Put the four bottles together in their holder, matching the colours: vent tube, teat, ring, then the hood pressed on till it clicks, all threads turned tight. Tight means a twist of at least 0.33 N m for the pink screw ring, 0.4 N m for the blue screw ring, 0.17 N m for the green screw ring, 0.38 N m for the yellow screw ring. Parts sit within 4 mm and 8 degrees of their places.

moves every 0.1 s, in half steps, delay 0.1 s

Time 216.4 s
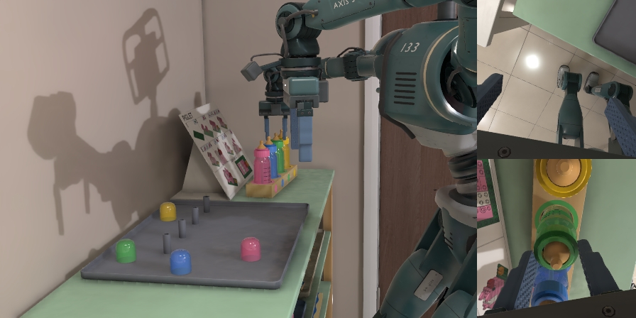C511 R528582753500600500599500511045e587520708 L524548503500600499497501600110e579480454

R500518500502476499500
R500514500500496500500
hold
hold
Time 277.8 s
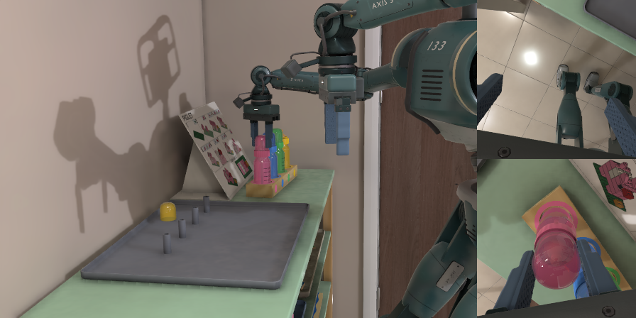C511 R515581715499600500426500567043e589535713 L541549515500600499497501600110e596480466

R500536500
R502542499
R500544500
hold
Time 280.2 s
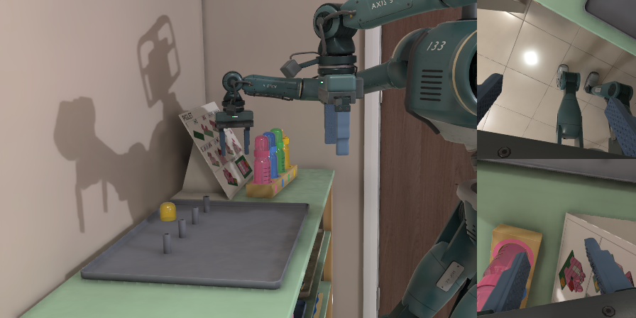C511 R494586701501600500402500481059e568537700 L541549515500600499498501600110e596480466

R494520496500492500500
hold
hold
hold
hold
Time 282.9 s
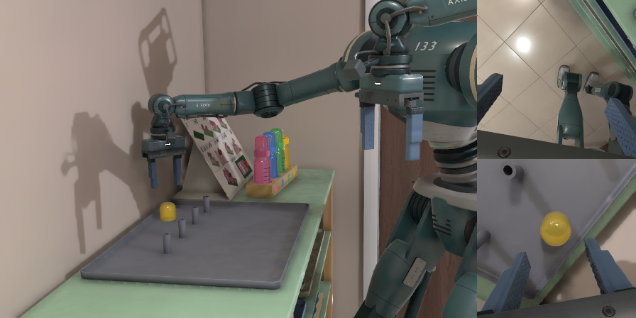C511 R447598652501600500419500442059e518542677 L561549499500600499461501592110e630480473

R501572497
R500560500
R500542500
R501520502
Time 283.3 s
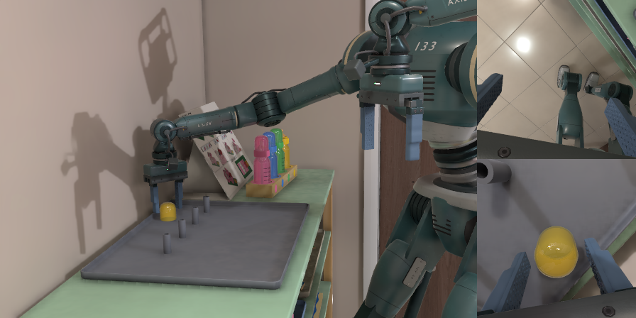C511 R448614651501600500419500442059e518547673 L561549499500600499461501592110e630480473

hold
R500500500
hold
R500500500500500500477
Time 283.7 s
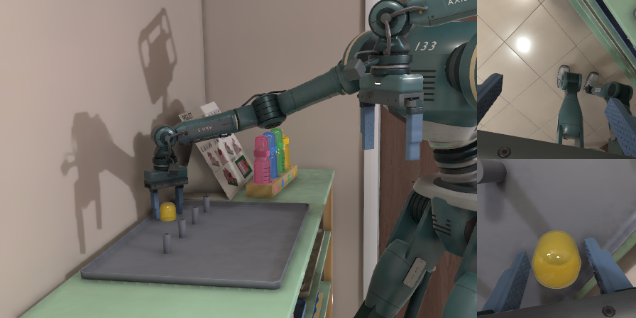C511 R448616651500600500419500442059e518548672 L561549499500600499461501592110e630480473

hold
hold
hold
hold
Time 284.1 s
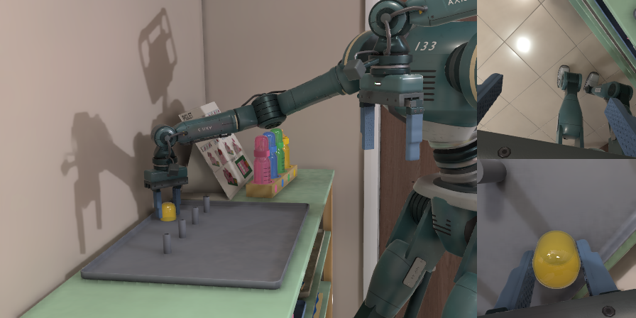C511 R448616651500600500419500442042e518548672 L561549499500600499461501592110e630480473

hold
R500496500
R501474504501502502496
R502446512501504502500
R510424531500512500500
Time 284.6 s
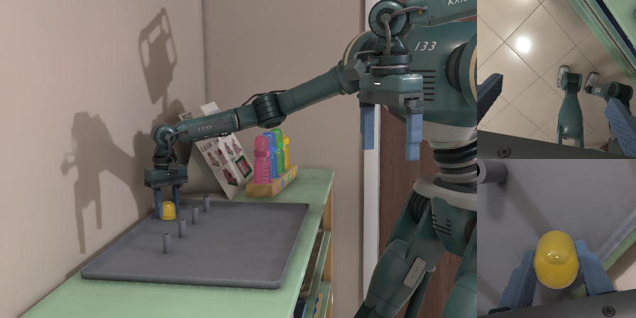C511 R448614652500600500418500442040e519548674 L561549499500600499461501592110e630480473

R515414546499520498500
R520412559499526498500
R522416562500526500500
R523418564500526500500
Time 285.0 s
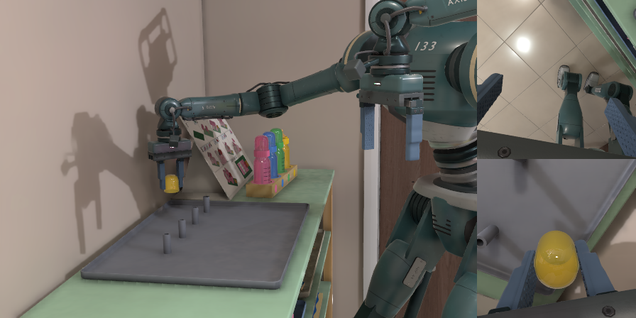C511 R451596661500600500411500454040e522541685 L561549499500600499461501592110e630480473

R522418562499528498500
R521416565499528498500
R520418563500526500500
R521418565500528500500
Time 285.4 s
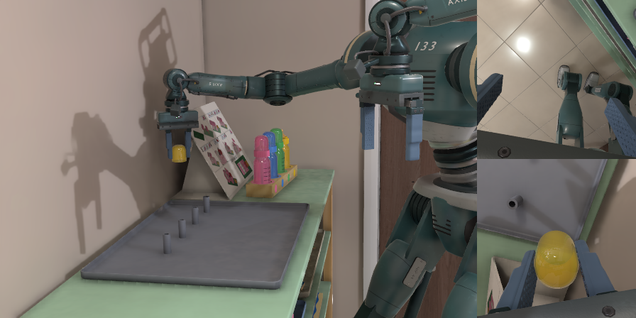C511 R455578675500600500404500473040e527534695 L561549499500600499461501592110e630480473

R523418566500528500500
R523420566500528500500
R522422569500528500500
R525434576499532498500
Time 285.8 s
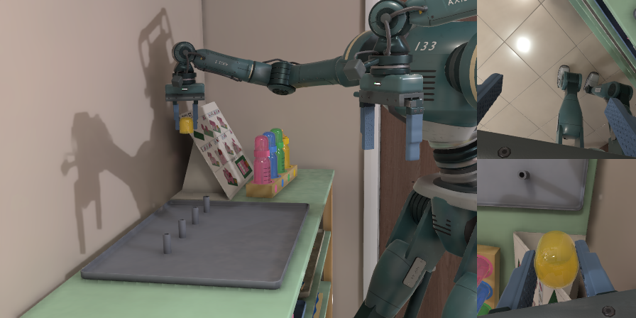C511 R460560690499600500400499494040e531527701 L561549499500600499461501592110e630480473

R529448585499536498500
R529470587500536500500
R526492580500534500500
R518508557500524500500
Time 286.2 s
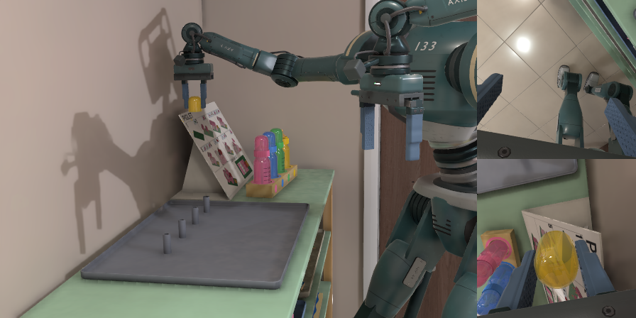C511 R466548707500600500402500520040e535522706 L561549499500600499461501592110e630480473

R509516529502512499500
R502514512
hold
hold
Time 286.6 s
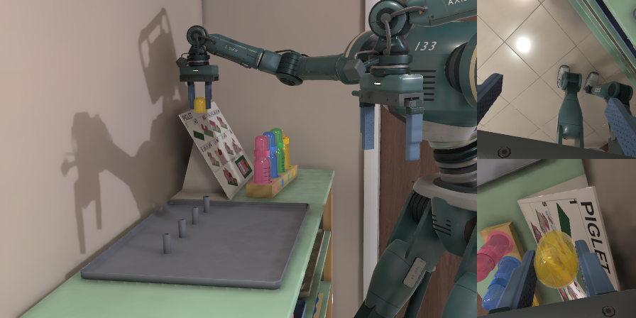C511 R468550716500600500405500532040e538521708 L561549499500600499461501592110e630480473

hold
hold
hold
R501500502
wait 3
B499500496
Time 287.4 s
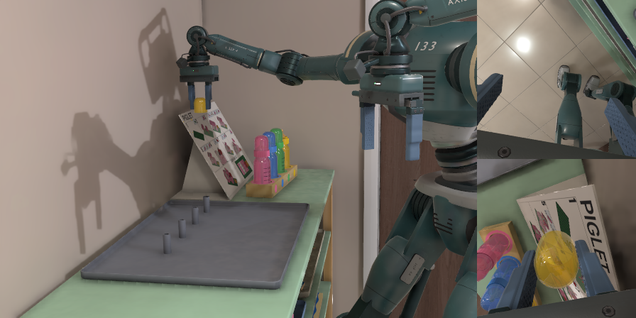C511 R468550716500600500405500532040e538521708 L561549499500600499461501592110e630480473

B495499484
B489499468
B484498453
B480498442
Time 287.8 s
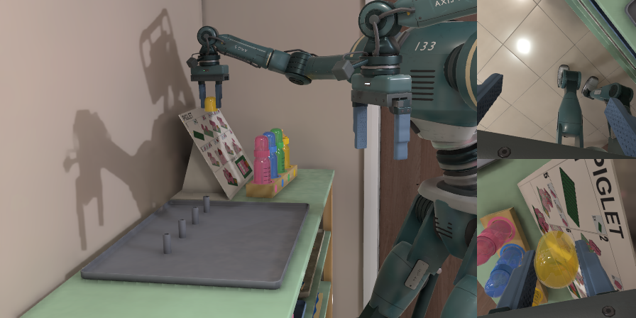C511 R479551727500600500407500538040e546521713 L557549504500600499467501594110e626480474

B478497434
B477498433
B478498435
B481498443
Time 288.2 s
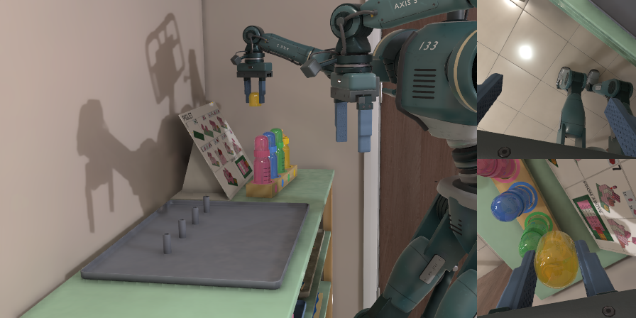C511 R516551757500600500417500555040e577521729 L548549523500600499486501599110e610480479

B485498454
B490499469
R499500498 B495499486
hold
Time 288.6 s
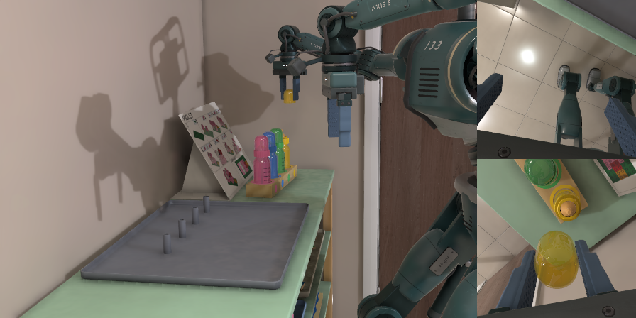C511 R542550771500600500424500565040e603521737 L545548535500600499498501600110e599480485

hold
hold
hold
hold
R491526504500502500500
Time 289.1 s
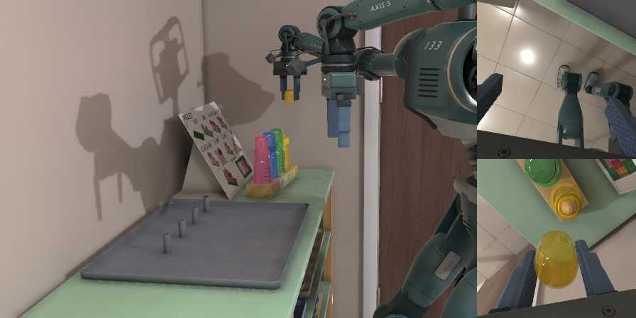C511 R542550771500600500424500565040e603521737 L545549535500600499498501600110e599480485

R481552505500504500500
R472568506
R471574509500504500500
R479562506
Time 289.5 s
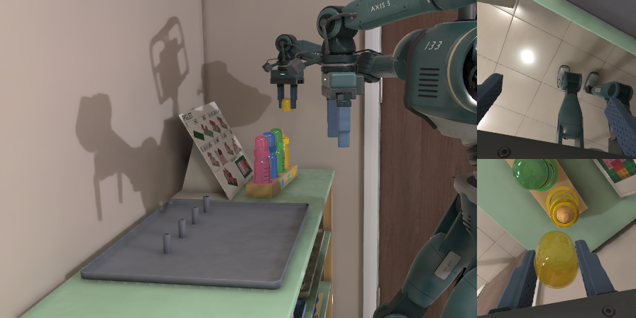C511 R538560772500600500425500567040e601524737 L545549535500600499498501600110e599480485

R489542504501504502500
R496520501
hold
R500500500
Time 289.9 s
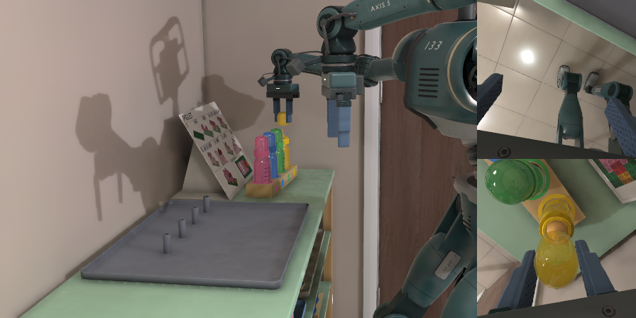C511 R535570773500600500427500569040e599526736 L545549535500600499498501600110e599480485

hold
R500502500
R495518498
R490536495
R492544497
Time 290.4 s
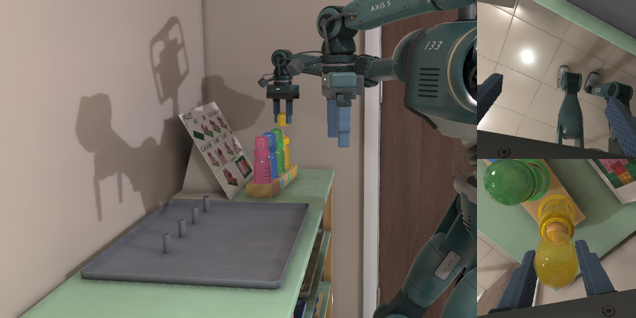C511 R535571773500600500427500569040e599527736 L545549535500600499498501600110e599480485

R497538499
R500526500500500500504
R499516498
R499508498500500500504
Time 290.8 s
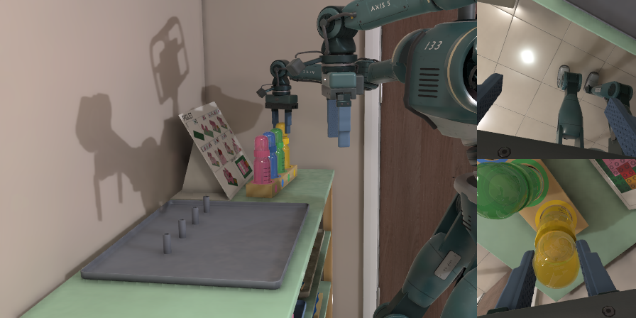C511 R534579772500600500427500569042e599529735 L545549535500600499498501600110e599480485

hold
hold
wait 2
R501498502
R501494502
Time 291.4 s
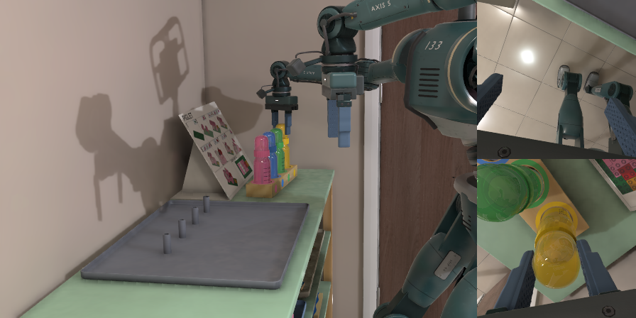C511 R534580772499600500427500569043e599529735 L545549535500600499498501600110e599480485

R500492500
R500496500
R500506500
R500512500
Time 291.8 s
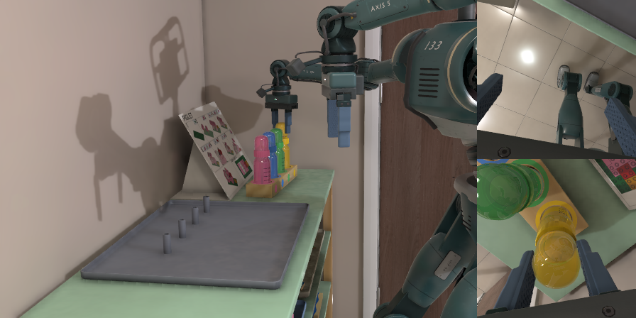C511 R534579772500600500427500569043e599529735 L545549535500600499498501600110e599480485

R500510500
hold
hold
hold
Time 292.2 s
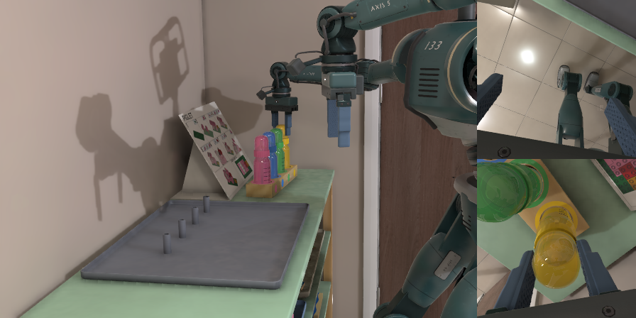C511 R534581772500600500427500568043e599530735 L545549535500600499498501600110e599480485

hold
hold
R498498501
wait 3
R500510500500500500490
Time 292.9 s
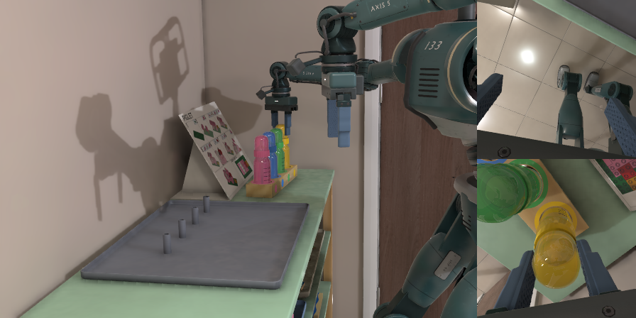C511 R533580772500600500427500569043e599530735 L545549535500600499498501600110e599480485

R500518500
R500522500
R500530500
R500536500
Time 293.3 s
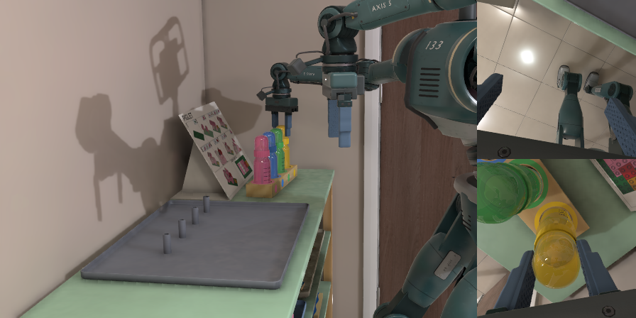C511 R534581772499600500427499569043e599530735 L545549535500600500498500600110e599480485

R498544501
R498546501
hold
hold
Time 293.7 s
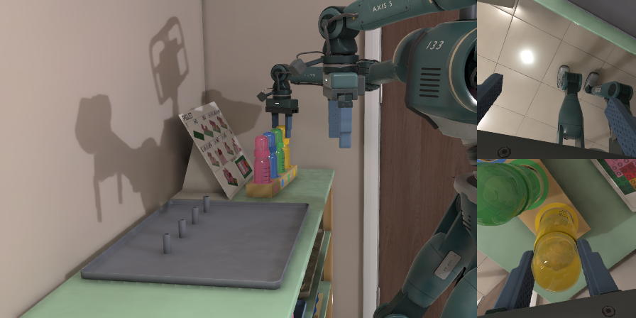C511 R534583772499600500428499569044e599530735 L545549534500600500498500600110e599480485

hold
R499518503
R499504503500498496517
R500502500
R500496500500500500500
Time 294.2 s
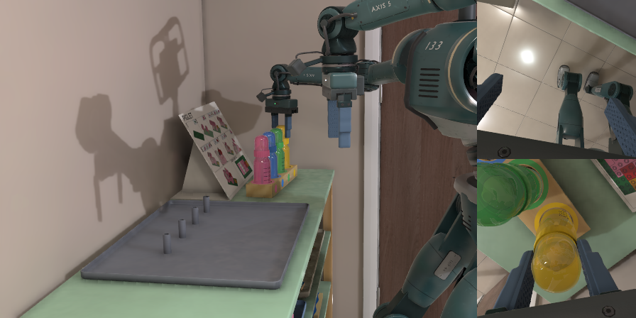C511 R534583772500600500427500568048e599530735 L545549535500600499498501600110e599480485

hold
R500496500500500500510
R500478500
R500450500
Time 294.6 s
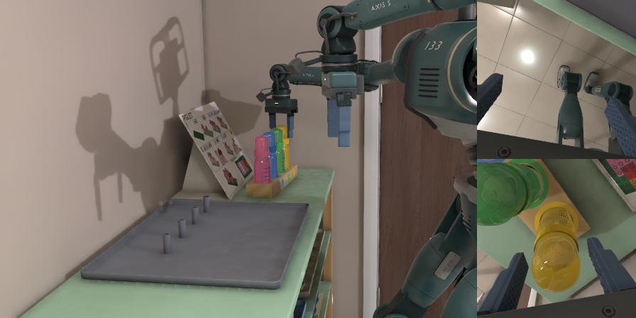C511 R534582772500600500427500568069e599530735 L545548535500600499498501600110e599480485

R499426498
R502412493
R508416471
R514428447
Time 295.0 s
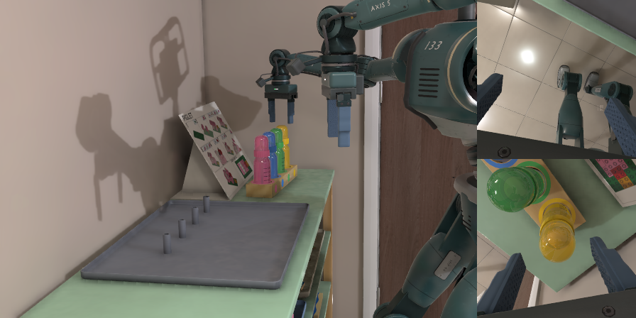C511 R534567771500600500427500568070e598526735 L545549535500600499498501600110e599480485

R516450425
R520470413
R520482413
R520486424498500501500
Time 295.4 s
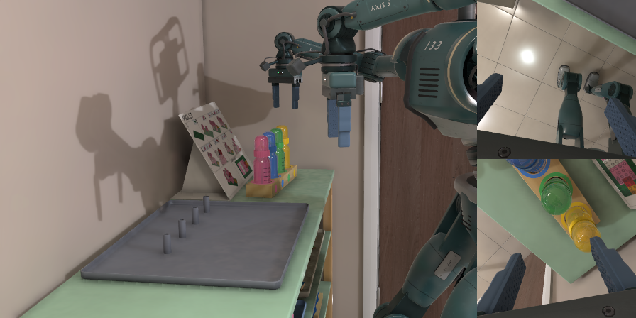C511 R537556757500600501427500568070e607522738 L545549535500600499498501600110e599480485

R514490441
R508494460
R503498480
R502500493
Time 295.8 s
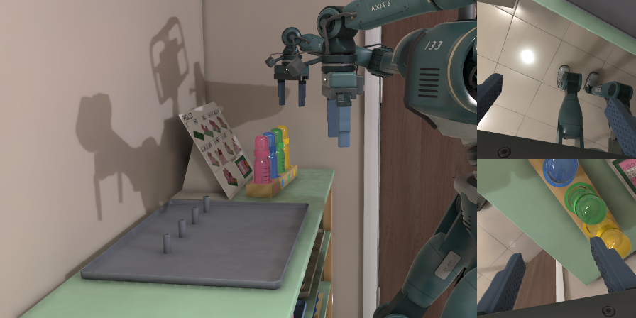C511 R541553744500600501427499568070e612520739 L545549535500600499498501600110e599480485

hold
hold
hold
hold
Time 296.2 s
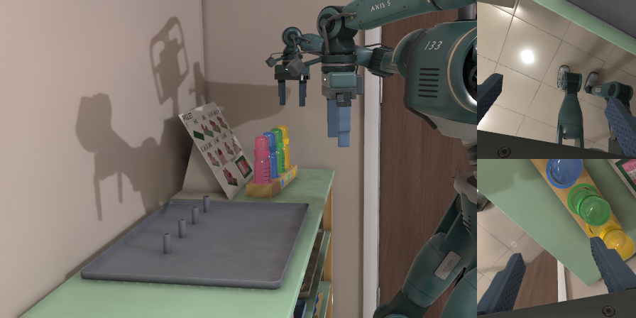C511 R541553743500600500427500568070e613520739 L545549535500600499498501600110e599480485

hold
hold
hold
hold
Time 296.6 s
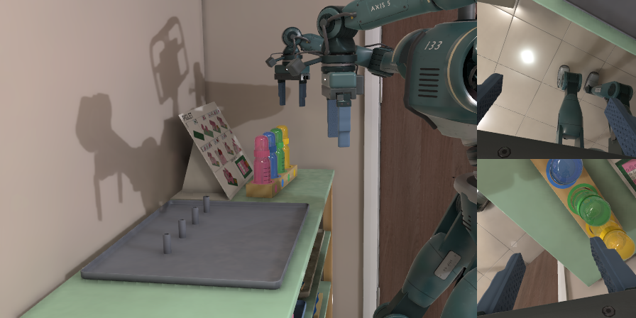C511 R541553743500600500427500568070e613520739 L545549535500600499498501600110e599480485

done
